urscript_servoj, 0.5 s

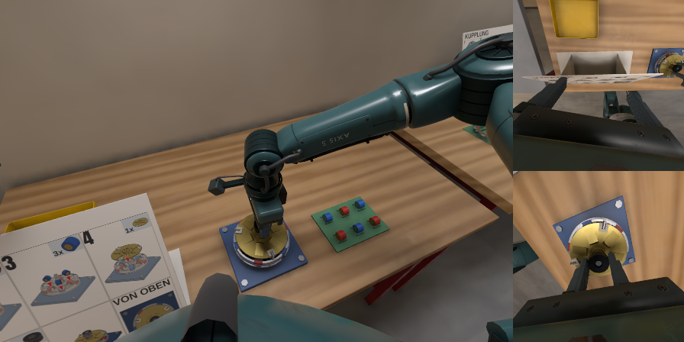R joints 98 22 -117 107 -90 65 165, 397 -62 104, 1 0 -100, 99 14 1, 35. L joints 117 72 -84 117 113 -113 51, 340 322 382, 0 -1 -100, 2 -100 1, 110. Torso joints 485. Base. Head -8 45. Camera 110 -11 565, 70 -10 -71, -14 -99 0
servoj([1.7021, 0.3844, -2.0426, 1.8629, -1.5787, 1.1327, 2.8817]) # right
rq_move(174) # right
servoj([2.0437, 1.2644, -1.4742, 2.0355, 1.9763, -1.9745, 0.8823]) # left
rq_move(0) # left
set_torso([0.485])
set_base([0.000, 0.000, 0.0000])
set_head([-0.1360, 0.7890])

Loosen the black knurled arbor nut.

servoj([1.6979, 0.3884, -2.0391, 1.8632, -1.5802, 1.1321, 2.0082]) # right
rq_move(254) # right
servoj([2.0424, 1.2653, -1.4749, 2.0364, 1.9752, -1.9733, 0.8817]) # left
